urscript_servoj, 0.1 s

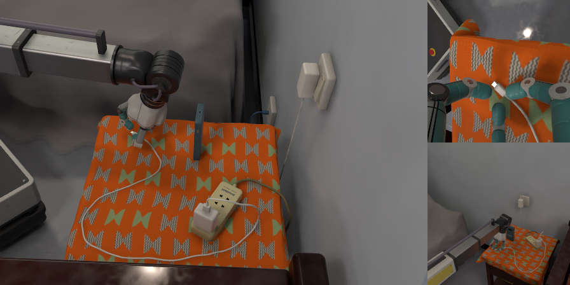R joints -37 159 167 7 -111 20, 572 434 573, -35 -12 -93, 88 30 -37, 21, tips 0 -18 133, 16 9 133, -16 9 133. Torso joints 321. Camera 1221 9 1382, -45 50 -74, 69 72 6
servoj([-0.6518, 0.159, 0.167, 0.1231, -1.9331, 0.3424])
rq_move(218)
set_thumb([0.000, -0.018, 0.133])
set_index([0.016, 0.009, 0.133])
set_middle([-0.016, 0.009, 0.133])
set_torso([0.321])

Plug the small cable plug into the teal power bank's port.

servoj([-0.6475, 0.158, 0.166, 0.1321, -1.9119, 0.3818])
rq_move(219)
set_thumb([0.000, -0.017, 0.133])
set_index([0.015, 0.009, 0.132])
